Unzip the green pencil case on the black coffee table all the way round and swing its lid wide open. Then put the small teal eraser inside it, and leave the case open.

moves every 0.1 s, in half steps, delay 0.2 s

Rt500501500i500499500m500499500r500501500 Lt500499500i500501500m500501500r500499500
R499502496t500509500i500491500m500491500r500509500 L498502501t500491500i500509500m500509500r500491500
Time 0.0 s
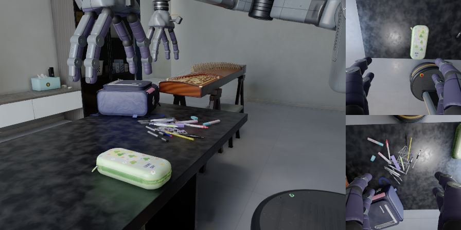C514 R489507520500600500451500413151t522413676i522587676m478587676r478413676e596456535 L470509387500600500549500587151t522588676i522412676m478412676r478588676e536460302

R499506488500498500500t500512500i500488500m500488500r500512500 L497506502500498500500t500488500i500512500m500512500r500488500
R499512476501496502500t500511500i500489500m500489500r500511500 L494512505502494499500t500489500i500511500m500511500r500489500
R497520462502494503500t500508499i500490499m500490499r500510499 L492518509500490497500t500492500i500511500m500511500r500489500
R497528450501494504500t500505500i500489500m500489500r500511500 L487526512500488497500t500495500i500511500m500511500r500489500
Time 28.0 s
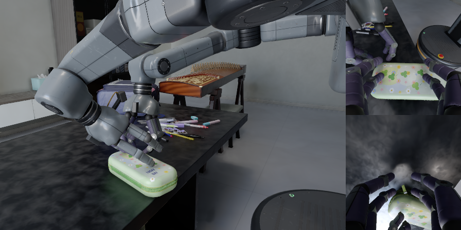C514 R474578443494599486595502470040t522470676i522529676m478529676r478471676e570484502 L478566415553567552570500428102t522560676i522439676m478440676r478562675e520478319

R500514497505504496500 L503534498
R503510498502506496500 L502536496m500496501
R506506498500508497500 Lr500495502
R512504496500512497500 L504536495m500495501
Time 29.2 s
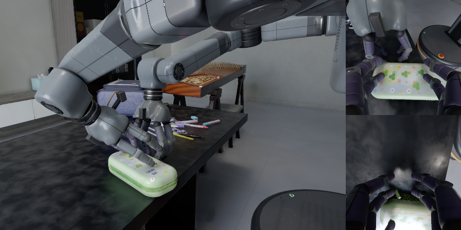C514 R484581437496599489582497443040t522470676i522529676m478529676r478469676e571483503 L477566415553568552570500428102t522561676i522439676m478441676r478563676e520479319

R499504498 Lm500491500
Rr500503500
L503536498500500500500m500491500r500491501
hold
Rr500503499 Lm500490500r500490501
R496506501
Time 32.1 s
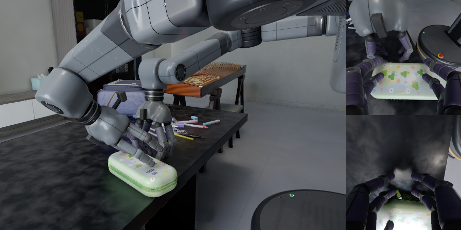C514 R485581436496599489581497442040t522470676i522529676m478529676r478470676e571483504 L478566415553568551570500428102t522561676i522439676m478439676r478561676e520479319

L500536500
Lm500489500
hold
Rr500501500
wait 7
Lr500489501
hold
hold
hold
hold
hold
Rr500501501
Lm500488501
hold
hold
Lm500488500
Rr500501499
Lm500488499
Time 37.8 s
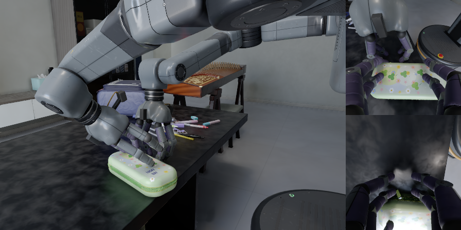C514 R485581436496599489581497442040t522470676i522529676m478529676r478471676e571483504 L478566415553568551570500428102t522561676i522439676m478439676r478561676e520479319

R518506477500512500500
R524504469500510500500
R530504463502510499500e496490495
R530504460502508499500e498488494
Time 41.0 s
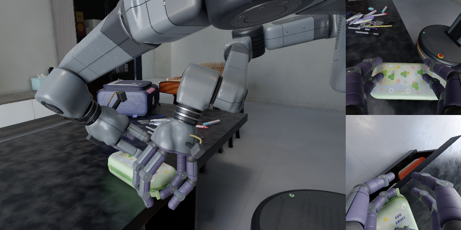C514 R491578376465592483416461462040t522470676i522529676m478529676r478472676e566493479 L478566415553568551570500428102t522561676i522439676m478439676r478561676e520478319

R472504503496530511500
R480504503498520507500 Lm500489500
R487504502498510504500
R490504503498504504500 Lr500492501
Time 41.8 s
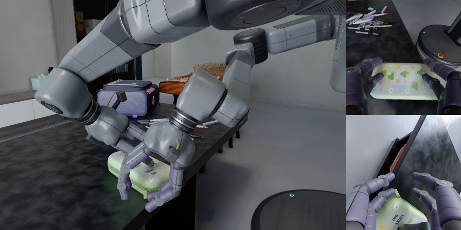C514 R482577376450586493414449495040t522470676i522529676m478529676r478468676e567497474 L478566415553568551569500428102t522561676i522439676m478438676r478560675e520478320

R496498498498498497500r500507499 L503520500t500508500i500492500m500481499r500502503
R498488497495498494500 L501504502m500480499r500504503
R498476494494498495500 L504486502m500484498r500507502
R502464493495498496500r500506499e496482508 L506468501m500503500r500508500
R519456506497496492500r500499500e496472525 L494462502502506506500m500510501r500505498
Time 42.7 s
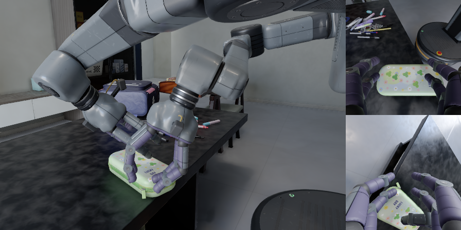C514 R488566379459590487410458493040t522470676i522529676m478529676r478473676e566492480 L475559416552571547563505423117t522568676i522432676m478429676r478568677e520476319

R547486590501492482500r500499500e523484585 L481502502498530524500
R540490597501494482500m500501500e530490583 L486502498498528521500
R537494600501492482500t500503500i500498500m500498500r500502500e533488580 L490504497498526517500
R534496602502492483500t500505499i500494499m500494499r500507499 L493504498496526515500
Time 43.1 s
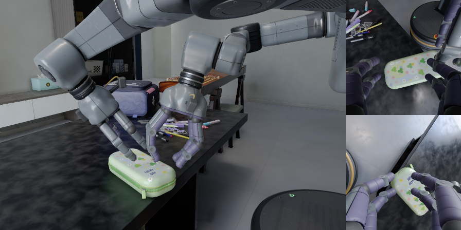C514 R499562398472595485405470487040t522470676i522529676m478529676r478471676e570489499 L471559416548581535542513410117t522568676i522432676m478431676r478568676e517475324

R531498602502492483500t500502500i500498500m500498500r500502500 L496504498495524514500
R529500603501492484500 L500502500497524512500
R526502605499492486500 L502502499496524511500e494492509
R525504604500492487500 L502502499496522511500
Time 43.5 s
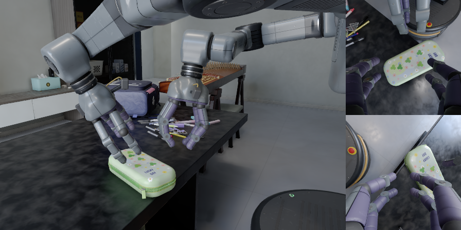C514 R506561420484597485404481481033t522474676i522526676m478525675r478475676e578487516 L469560414544587523522515404117t522568676i522432676m478431676r478568676e516475326

R522504603500492487500 L504504499497522510500
R521504604500494487500e547488550 L506504498496522508500
R521504604499494488500 L506504498496520508500
R519504603498492491500 L506502498496520508500
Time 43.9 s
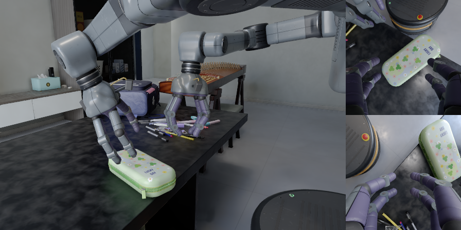C514 R512561443493598483404489476034t522473676i522526676m478526676r478473676e590487530 L470560414541590513503513401117t522568676i522432676m478431676r478568676e515474328

R519506603498492491500 L506502498495522506500
R518506604500494490500e548492534 L507502500495522506500e493492510
R515506604500494493500e544490529 L507504500496520505500
R514506602498494494500e546490528 L509504498496520505500
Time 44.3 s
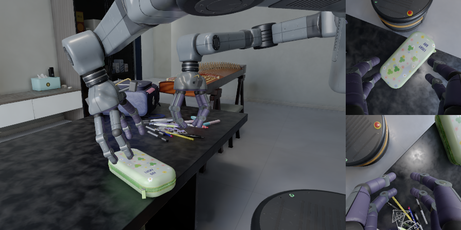C514 R517562466501598482405495470034t522473676i522527676m478526676r478473676e602486541 L471561413537593504486509401117t522568676i522432676m478431676r478568676e514474330

R517506602498494494500 L510504497496520505500
R515506604498494494500 L509502498496520505500
R515506604498496494500 L510502500496522505500
R515506604498496494500 L510504500496522505500
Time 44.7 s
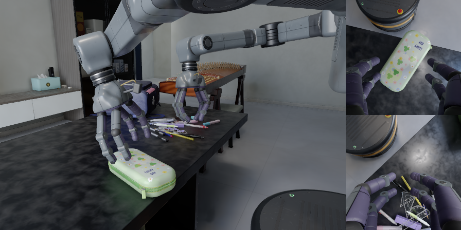C514 R520563489506598480406499466034t522473676i522527676m478526676r478473676e613484547 L472562412533594496470506405117t522568676i522432676m478431676r478568676e513473331

R515508604498494497500e530494513 L509504498496520505500
R515508601498494497500 L509502498495520504500
R514506602498496497500 L509502498495520504500
R515508604498496497500 L510504500495522504500
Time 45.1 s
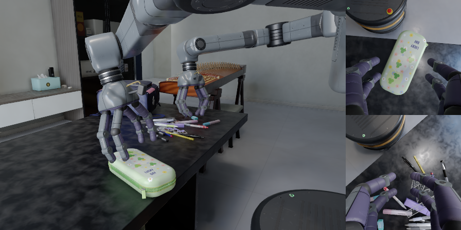C514 R524565513510597478407501462034t522473676i522527676m478526676r478473676e621483551 L474562412528595488455502411117t522568676i522432676m478431676r478568676e513473331

R512508603496496498500 L510504500495522504500
R513508600496496498500e507496502 L510502500495522504500e498492507
R513508598497496500500e501496502 L510502500495520504500
R511506594498496501500 L510502500497520502500
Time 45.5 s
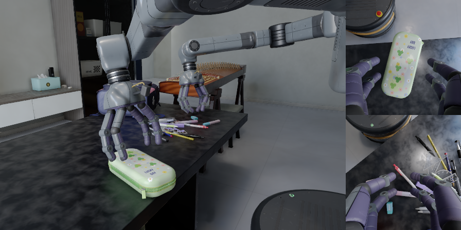C514 R527566535513596475409501459034t522473676i522527676m478526676r478473676e625484552 L476563411523595480440497420117t522568676i522432676m478431676r478568676e513473333

R512506586497496500500 L509504498497518502500
R510504563 L506504498497512502500
R508502537500500500500 L504502499497506500500
R505500516 L502500499500504500500
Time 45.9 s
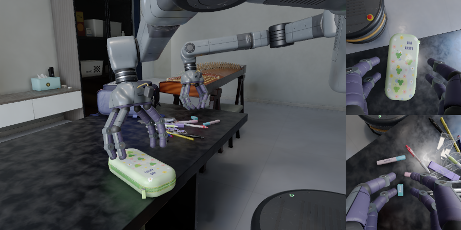C514 R530568555514595472410500456034t522473676i522527676m478526676r478473676e625484552 L478564411517595474430494429117t522568676i522432676m478431676r478568676e512472334

R500500507 L500500500500502500500
R500500503
hold
hold
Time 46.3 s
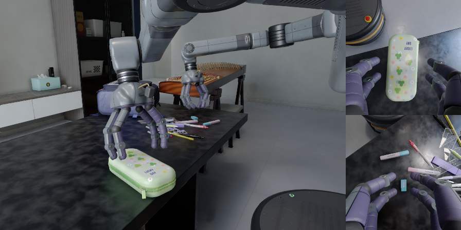C514 R530568559514595472410500456034t522473676i522527676m478526676r478473676e625485552 L478564411517595473428493431117t522568676i522432676m478431676r478568676e512472334

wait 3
R502498499
R502496499
hold
hold
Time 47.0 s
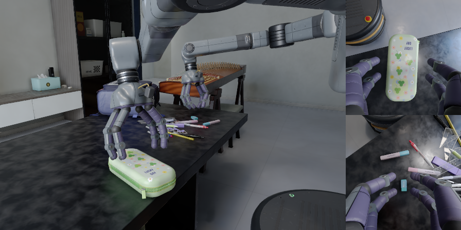C514 R530568559514595473410500456034t522473676i522527676m478526676r478473676e625484552 L478564411517595473428493431117t522568676i522432676m478431676r478568676e512472334

R502510499 L501512502500502500500
R503522498 L501526502500504500500
R502536496e496506498 L500534500500504500500
R502544496500498500500 L500536500500504500500t500496500i500504500m500505500r500496500
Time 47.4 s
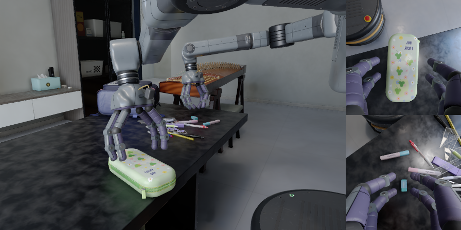C514 R531569559514595473410500456034t522473676i522527676m478526676r478473676e625485552 L478566411517595473427493432117t522568676i522432676m478431676r478568676e512472335

R500540497 L501534502t500489500i500511500m500512500r500488500
R502532496t500505500i500496500m500496500r500504500 L500526500t500489500i500511500m500512500r500488500
R500524497i500495500m500495500r500505500 L500512500t500492500i500511500m500511500r500489500
R500518497t500506500i500495500r500505500 Lt500496500i500505500m500505500r500499500
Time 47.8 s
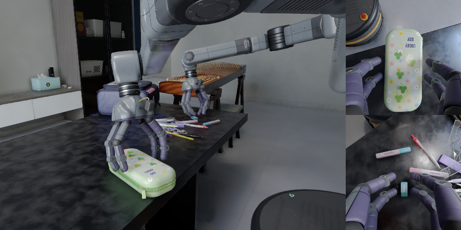C514 R531578558514595472410500455034t522473676i522527676m478526676r478473676e624487551 L478573411516595472426493434104t522561676i522438676m478438676r478562676e511475336

R500510500t500506500i500495500m500495500r500505500 Lt500496500i500504500m500500501
Rt500506500i500495500m500496500r500505500 Lt500506500m500504500r500496500
Rt500506500i500495500m500495500r500505500 Lt500503500i500508500m500510500r500489500
R502506499t500506500i500495500m500495500r500505500 Lt500498500i500514499m500516499r500484500
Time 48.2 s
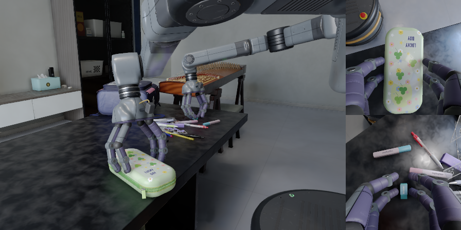C514 R531580558514595473410500456021t522481676i522521676m478521676r478478676e623489551 L478574411516595472426493433092t522555676i522445676m478442676r478560676e511475337

Rt500505500i500495500m500495500r500505500 Lt500494500i500515499m500516499r500483500
Rt500506500i500495500m500495500r500505500 Li500513499
Rt500505500i500495500m500501500r500501500
Rt500505500i500495500m500501500
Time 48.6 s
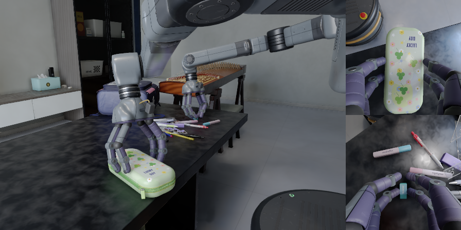C514 R531580558514595473410500456008t522488676i522515676m478517676r478481676e624489551 L479574411516595472426493433089t522557676i522448676m478445676r478560676e511476337

R500500500500500500500t500504500i500495500
Ri500495500
Rt500503499i500496499m500496499r500504499
Rt500503498i500496497m500495498r500505498
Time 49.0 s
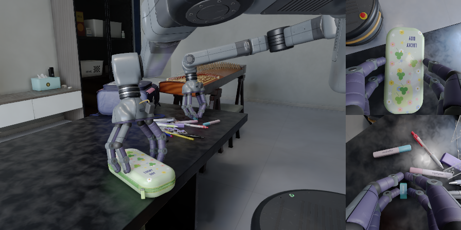C514 R531580558514595474410500456000t523493677i522510677m478518676r478481676e624489551 L478574411516595472426493433089t522557676i522448676m478445676r478560676e511476337

Rt500505498i500495497m500493498r500507498
R500500500
R500502500
R500506500497500500500
L498502501500498500500
Rt500503498 L494502505500494500500
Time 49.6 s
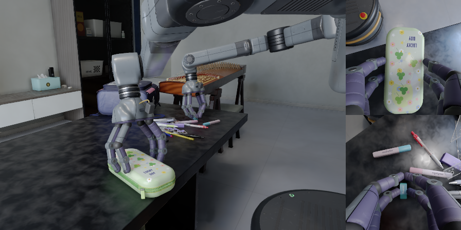C514 R531581558514595473410500456000t523494676i522510676m478517676r478483676e624489551 L478574411516595472426493433089t522557676i522448676m478446676r478560676e511475337

R502508499i500495498 L487500510500486500500
Rt500502498 L482500513500478500500
L479500516500474500500
L479500516500474500500
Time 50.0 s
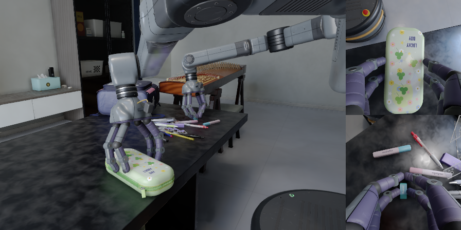C514 R531581558514595473410500456000t523494676i522510676m478517676r478483676e623489551 L477574413518595474431493428089t522557676i522448676m478446676r478560676e511476338

R502506499 L484500512500478500500
R502504499i500496499 L489500508502486499500
R500496497 L492498503508492497500
R499486496 L495494496514498492500
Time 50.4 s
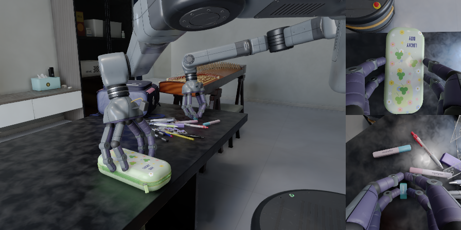C514 R531581558514595473410500456000t523494675i522509676m478517676r478483676e624489551 L473574416523595477445493417089t522557676i522448676m478446676r478560676e509477342

R496466491i500496498 L494488489524500485500
R495450486 L493484488531500482500
R489450466500502500500 L491484484534500479500e516502461
R483458440500506500500 L490486483536500478500e513502468
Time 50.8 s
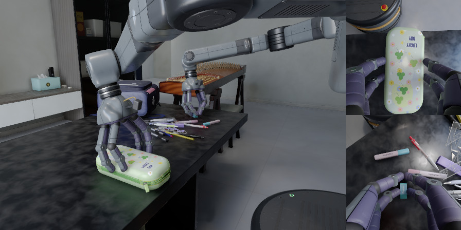C514 R530575556514595472410500456000t523493675i522509676m478517676r478483676e624488551 L472572415531595490447509416089t522557676i522448676m478446676r478560676e511477338

R474470422500508500500i500497499 L490488483538500477500e512510473
R472482409499510498500t500502499 L490490483538500477500e510514480
R470488403499510498500 L490492483535500476500e506514491
R470490403500510500500e478496494 L490494483535500476500e503518500
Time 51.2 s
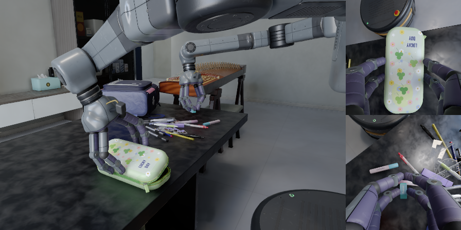C514 R526567542512595472408500460000t523494675i522509676m478517676r478483676e625485552 L470569412546587516451540423089t522557676i522448676m478446676r478560676e514479330

R470488403498510501500e477494492 L488496481536500478500
R470486403498510501500 L487496480536500478500
R470488403498510501500 L488498481535500476500
R470490403499510498500 L488500481536500478500
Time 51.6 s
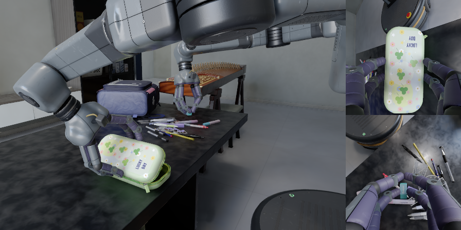C514 R519564520510595471405500467000t523493675i522509676m478517676r478483676e620484550 L468567409560570538460567438089t522557676i522448676m478446676r478560676e514483330

R470492403499510498500e457500480 L488504481536500478500
R469492401498510501500e463498480 L487506480533500478500
R470494403500510503500e458502477 L491506484528500481500
R470496403500510500500e454504472 L494506489522500486500i500510500m500512500r500483500
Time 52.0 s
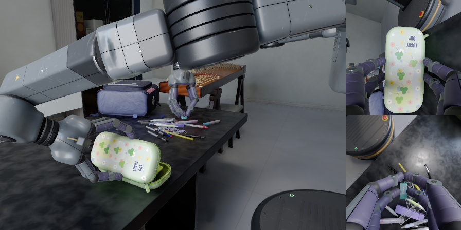C514 R512562498508595470403501475000t523493675i522509676m478517676r478483676e612485546 L465566405571546554474588459089t522557676i522448676m478446676r478560676e513490336

R470496403500510500500e454506469 L498504494514500492500t500499500i500505500m500505500r500493500
R470498403498510501500e455506466 Lt500501500i500499500m500499500r500501500e500516513
R471500402498508501500e452502463 Lt500502500i500498500m500498500r500502500
R470498403498508501500 Lt500503500i500497500m500497500r500503500
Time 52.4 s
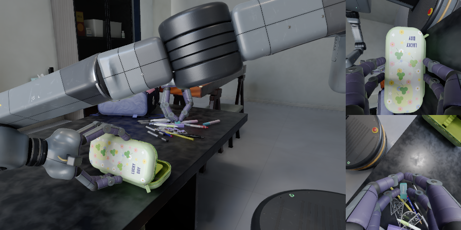C514 R505561476506595470402501483000t523493675i522509676m478517676r478483676e601485540 L464566403574531560483595473090t522557676i522448676m478445676r478560676e511498348

R468498404500510503500 L499498498497500502500t500504500i500497500m500497500r500504500
R470500403501510502500 L499494498494500505500t500509500i500486500m500489500r500508500
R472500409500510500500 L499490496486500508500t500507500r500505500
R474498415498508501500e458498451 L497488492480500513500i500491500m500493500r500502500
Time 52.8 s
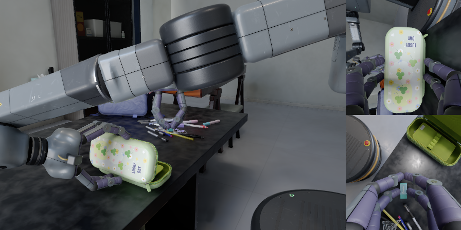C514 R498561454503595469401500490000t523493675i522509676m478517676r478483676e590487531 L464566403574533559482594471097t522561676i522444676m478441676r478564676e512498347

R480498437500506503500 L496482495472498519500r500499500
R490498463500504503500 L503478500468496524500
R496498481498504501500 L506480505468494527500
R497498492 L508490507467492530500
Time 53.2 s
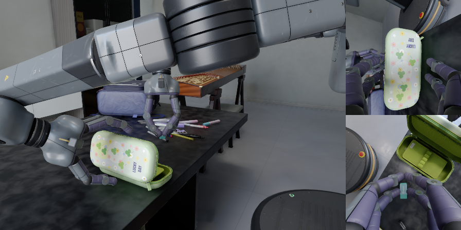C514 R493561437502595470400500495000t523493675i522509676m478517676r478483676e581487520 L463563402568551552472584455114t522567676i522433676m478433676r478567676e513492336

L506500505470490533500
R500500500 L504512499476488531500e527470450
L502516493482488529500
L496514485490490527500
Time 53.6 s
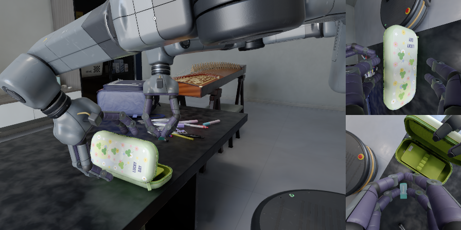C514 R492561436501595469400500496000t523493675i522509676m478517676r478483676e580487518 L464563402550576541458562434114t522567676i522433676m478433676r478567676e519483322

L492510479497490522500
L490508477499492518500
L492508479500494513500
L494510485499496508500
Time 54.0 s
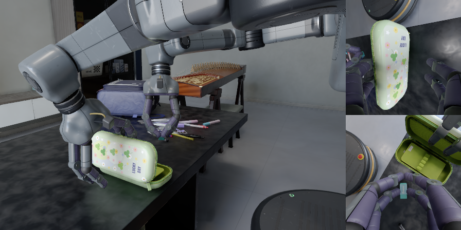C514 R492561436501595469400500496000t523493675i522509676m478517676r478483676e580487518 L462566399531587539454549426114t522567676i522433676m478433676r478567676e525479312

L494512489498498507500
L496516495495498506500
L498518497492500506500
L499520498488500507500
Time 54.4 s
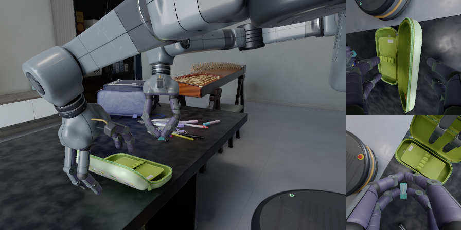C514 R492561436501595469400500496000t523493675i522509676m478517676r478483676e580487518 L460569395524589538452545424114t522567676i522433676m478433676r478567676e528479308

L498518497486500508500
L494514492484500509500
L490508483484500509500
L484494472487500510500
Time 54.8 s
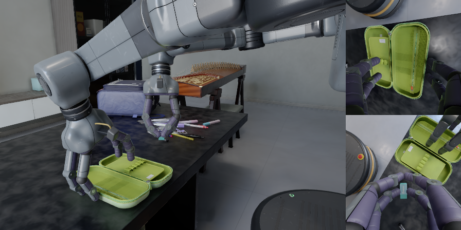C514 R492561436501595469400500496000t523493675i522509676m478517676r478483676e580487518 L459573394519594529450535421115t522567676i522433676m478433676r478567676e528479309

L476478461487500510500
L468460451488500507500
L466448445489500506500
L465440444492500506500
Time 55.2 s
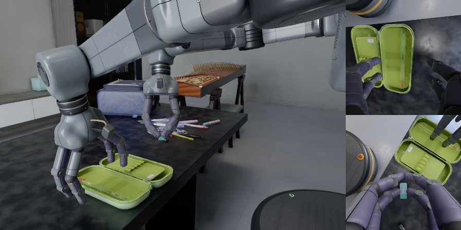C514 R492561436501595469400500496000t523493675i522509676m478517676r478483676e580487518 L455571387512597519448523418115t522567676i522433676m478433676r478567676e528479308

L465436446494500505500
L470442450494500502500
L474454459496500501500
L482468473
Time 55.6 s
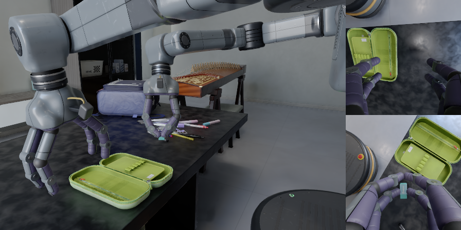C514 R492561436501595469400500496000t523493675i522509676m478517676r478483676e580487518 L447558374508599514447516417115t522567676i522433676m478433676r478567676e531476306

L491482484498500501500
L496492495
L500498500
hold
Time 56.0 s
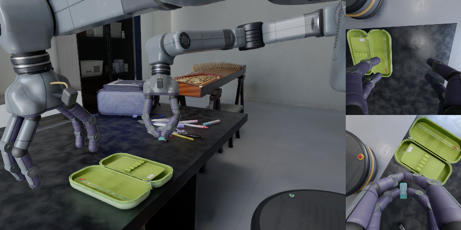C514 R492561436501595469400500496000t523493675i522509676m478517676r478483676e580487518 L444552368507599512447514416115t522567676i522433676m478433676r478567676e531475305

hold
R496500488
R491502472500502500500
R484504445500506500500
R477506422500508500500
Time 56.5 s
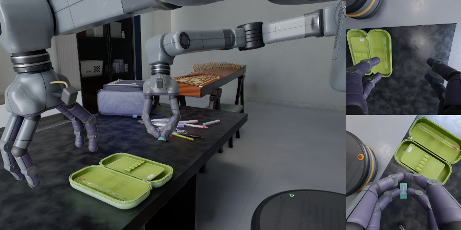C514 R492561435501595469400500496000t523493675i522509676m478517676r478483676e579487517 L444551369507599512447514416115t522567676i522433676m478433676r478567676e531475305

R472508409500510500500
R472512406501510502500e462500423
R477524422501508502500 Le499498498
R483538448500506503500
